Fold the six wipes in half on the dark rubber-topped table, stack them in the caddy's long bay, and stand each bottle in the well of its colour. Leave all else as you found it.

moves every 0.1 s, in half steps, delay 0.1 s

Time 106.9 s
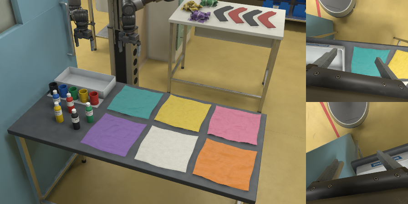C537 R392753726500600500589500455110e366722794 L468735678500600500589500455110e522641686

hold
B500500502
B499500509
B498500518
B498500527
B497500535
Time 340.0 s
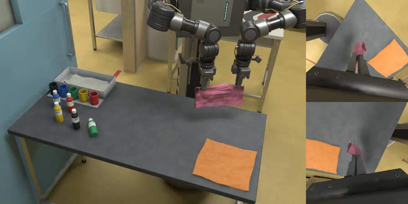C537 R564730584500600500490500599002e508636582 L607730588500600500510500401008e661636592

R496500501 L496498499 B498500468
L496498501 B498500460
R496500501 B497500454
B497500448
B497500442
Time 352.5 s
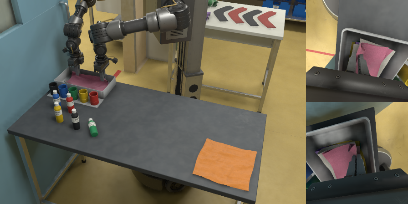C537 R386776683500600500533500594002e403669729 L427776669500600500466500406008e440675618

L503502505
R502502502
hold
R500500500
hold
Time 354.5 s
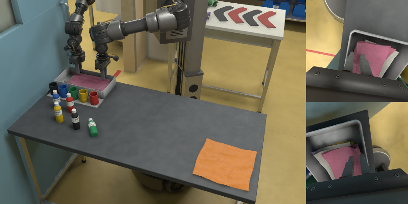C537 R388773687500600500533500594018e402666733 L428773672501600500467500406018e441675620

R503472505 L503472505
R502466502 L501466504
R500462500 L500462500
R497454493500502500528e496464497 L497454493500500500528
R496446487e497456493 L496446487
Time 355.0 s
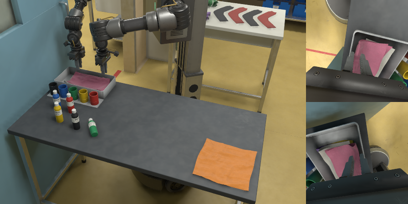C537 R388765688500600500533500594018e401659736 L429765673501600500467500406018e439669619

R496442477 L496444477
R498444469 L496446467
R496450458 L496450460e497450465
R497456453 L497454453e500434461
R498460451 L498460451e502444458
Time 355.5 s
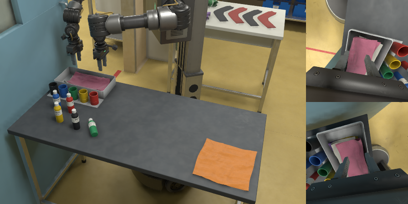C537 R387752680500600500534500594046e402650730 L428752666500600500467500406046e439657611

R497466455 L499468455e504460458
R500480467 L501480465e505482466
R499490484
hold
hold
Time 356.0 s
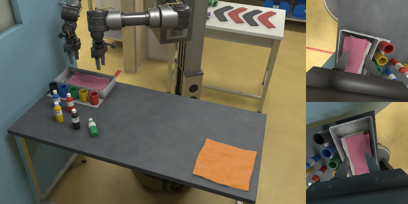C537 R387746672500600500534500594046e403648724 L428746658501600500467500406046e440652604

R500500502
L500500500
R500498498500502500500 L497498493500504500500
R500498500500508500500 L496498489500510500500
R499496504500514500500 L491496482500514500500
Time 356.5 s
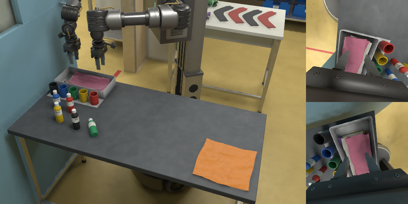C537 R386746673500600500534500594046e403648724 L427746658501600500466500406046e440652604

R501496506500518500500 L488496477500518500500
R501494504500524500500 L483494470500524500500
R504494503500528500500 L482494466500530500500
R504494503500532500500 L479492463500532500500
R503494505500532500500 L477492463500532500500
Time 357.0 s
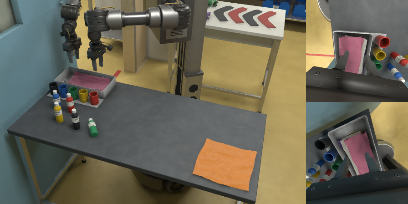C537 R387745673500600500550500587046e403648726 L424745652501600500450500413046e441650600

R505492505500532500500 L476494465500532500500
R507494504500532498500 L476494467500532500500
R508494500500532498500 L474494468500532502500
R508494500500530500500 L472494468500530502500
R509494498500530500500 L472496466500530500500e505484487
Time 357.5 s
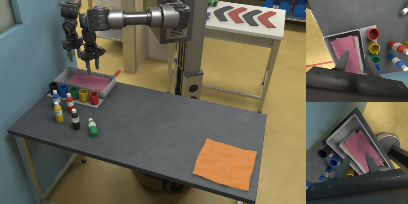C537 R388743674501600500572500570046e402649728 L418743643500600500428500430046e442647595

R511496498500532500500 L472496468500532500500e504484491
R511498498500532500500 L471496472500532500500e503486496
R511498496500532500500e500494498 L471496472500532500500e502490498
R511496494500532500500e502484492 L469496473500532500500e502492498
R512496492500532500500e502486492 L469496473500532500500e503488496
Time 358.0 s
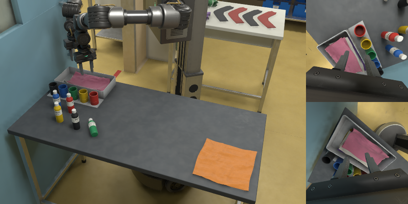C537 R390743674500600500588500548046e402650728 L411742635500600500412500452046e443643593

R514498493500530500500 L468498475502532500500
R514498491500530500500 L466498475500532502500
R514500491500530500500 L468500477500532500500
R514500489500532500500e502498490 L467500479500532500500
R513500486500532500500e503490486 L467500479500532500500
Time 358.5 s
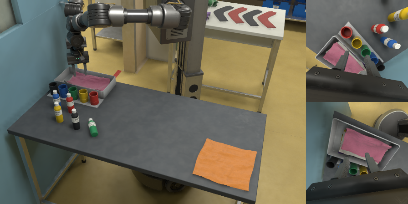C537 R394742671500600500598500520046e403649726 L402742629500600500402500481046e443642594

R513500484500532500500e506494481 L467500479500530502500
R514500482500532500500e503502486 L467500481500530502500
R516502483500530500500 L467502483500530500500
R513500484500526500500 L468498487500528500500e496510511
R511502488500522500500 L475502491500524500500
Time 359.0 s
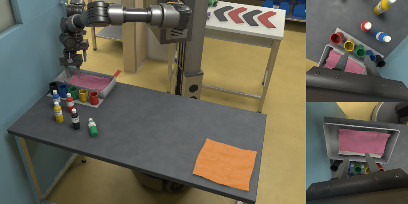C537 R397742667500600500600500495046e404649723 L395742624500600500400500505046e442641598

R506500489500518500500 L483500493500518500500
R505498493500512500500 L489500496500512500500
R505500497 L495500497
L498500500
hold
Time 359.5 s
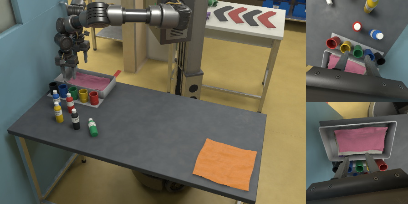C537 R398742665500600500598500482046e404650721 L390742623500600500402500519046e441644600

hold
hold
B500500502
B498500507
B495500515
B493500523
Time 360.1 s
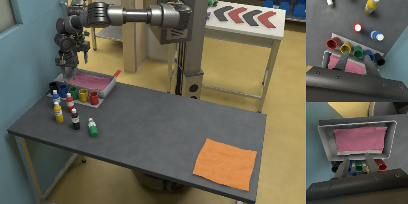C537 R399743663500600500599500484046e404650719 L392742620500600500401500517046e444644598

R505498497 L505498497 B491500530
B488500537
B485499545
R502498498 B484499551
L504498499 B483499557
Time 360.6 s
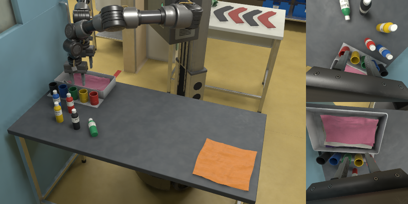C537 R410742648500600500600500497046e407650707 L408742605500600500400500504046e459644591

B481499562
B478499568
B477499571
R502498500 B476498576
R502498500 L502498500 B475498579
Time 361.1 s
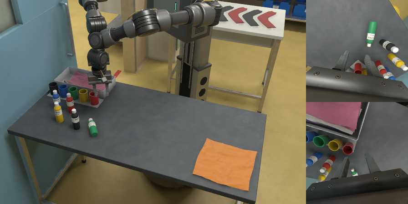C537 R434742624500600500598500522046e416650681 L443742582500600500402500479046e495643581

B474498581
L502500500 B474498581
B474498584
B474498585
B473498584
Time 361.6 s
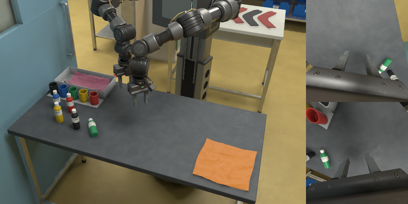C537 R472742604500600500586500550046e437650652 L493742566500600500413500450046e542643581

B474498582
B474498581
B476498578
B476498575
B477498571
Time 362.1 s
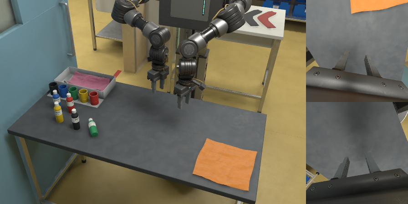C537 R513742596500600500567500574046e465650632 L545742566500600500432500426046e587643595

B479498565
L498498502 B481498560
B483498555
B484499548
B486499541
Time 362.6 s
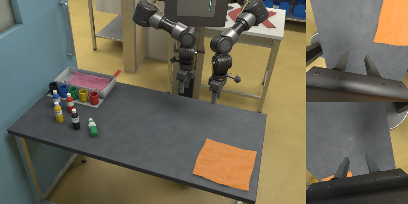C537 R545742599500600500548500588046e492650622 L583742577500600500451500413046e619643616

R496500499 L496500499 B489499535
B491499530
B494499522
R498502500 B496499514
L496500499
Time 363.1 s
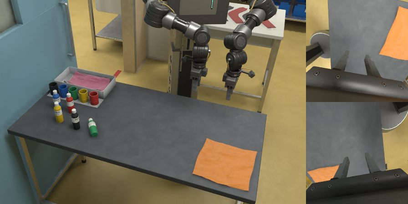C537 R560742603500600500538500592046e505650620 L600742586500600500461500408046e632644630

R496500499 L496500499 B504499502
B513499501
B524499503
R501504494 B533499505
B542500507
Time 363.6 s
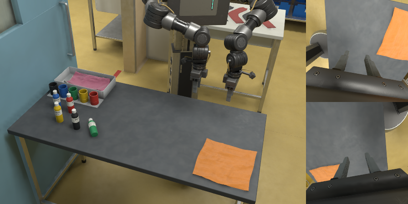C537 R559742594500600499539501592046e506650611 L599742577500600500461500408046e632643621

B549500508
B555500507
B559500505
B563501506
B563501506
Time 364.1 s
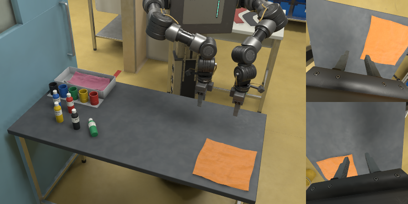C537 R562742568500600500538500593046e508650588 L602742551500600500461500408046e635643599

B562501504
B560501503
B555501503
B550501502
B543501501
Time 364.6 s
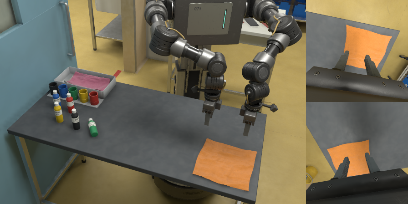C537 R567742535500600500537500593046e513650555 L607742519500600500462500407046e639644567

B534501500
B524501499
B515501499
hold
hold
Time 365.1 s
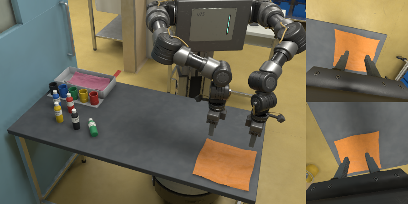C537 R569742521500600500536500593046e515650538 L609743505500600501463500407046e641644551

hold
hold
hold
hold
hold
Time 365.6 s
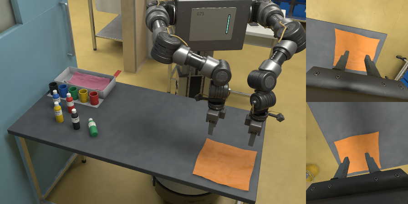C537 R569742522500600500537500593046e515650538 L609742505500600500463500407046e641644551

hold
R500506502 L500506502 B500500500
R500516500 L500516500
R500530500 L500530500e500536498
R500540498 L500540498
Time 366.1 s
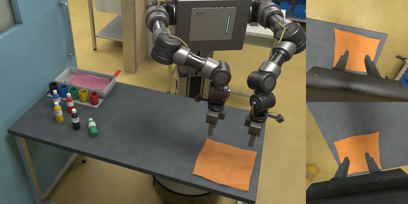C537 R568744522500600500537500593046e515651538 L609744505500600500463500407046e641645551

R500546500 L500548502
R500548500 L500548500
R500548502 L500548502
R500548502 L500548500
R500550500 L500550500
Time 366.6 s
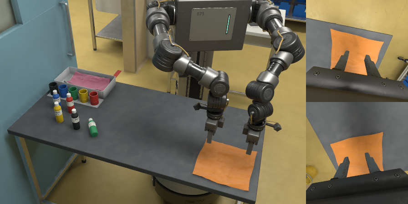C537 R569756522500600500537500593046e516659538 L609756505500600500463500407046e640655550

R500550500 L500550500e491546502
R500550500 L500548500e491548504
R500548500 L500548500
R500548502 L500548500
R500548500 L500550502
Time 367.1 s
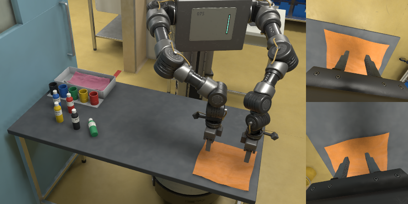C537 R568768522500600500537500593046e519668539 L609768505500600500463500407046e637666551

R500548500 L498548500
R500550500500502500500 L500550500
R500548500 L500546500
R500544500e515524509 L500544502
R500532500 L500534500
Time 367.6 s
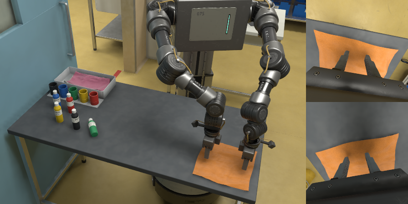C537 R569781521500600500537500593046e522678542 L609781505500600501463500407046e630678553

R500524502 L500524500
R500512502 L500512500
R500504500
hold
hold
hold
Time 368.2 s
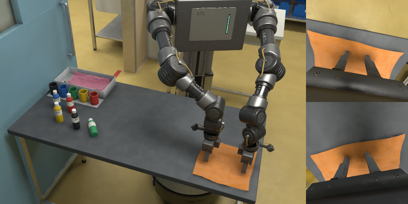C537 R569785522500600500537500593046e523680543 L609784505500600500463500407046e628681555

R500502500 L500502500
R500504500 L500504500
R500506500 L500506502
R500506500 L500506500
R500508502 L500508500
R500508502 L500508500
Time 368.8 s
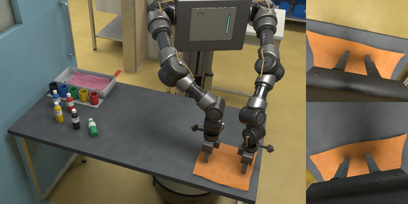C537 R569786522500600500537500593046e524680543 L609786505500600500463500407046e628682555

R500508502 L500508500
hold
hold
L500508500500500500500
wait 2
R500508502500500500495 L500508500500500500495
L500506500
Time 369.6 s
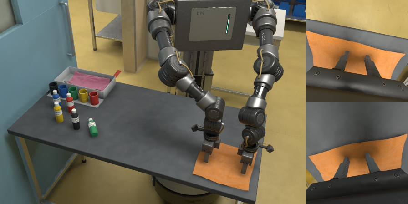C537 R569786522500600500537500593046e524681543 L609786505500600500463500407045e627683555

R500508502500500500495
R498506500
R498506498500500500495 L500506500500500500495
hold
R498508498500500502496 L500508500500500500496
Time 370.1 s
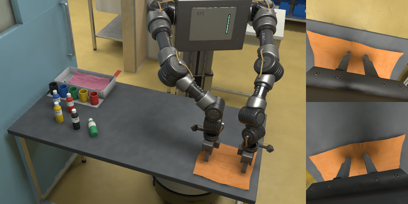C537 R569786522501600500537500593037e523681543 L609786506500600500463500407037e627682555

hold
R498508500500500500495 L500506498500500500495
hold
R496506497500500500495 L498508498500500500495
hold
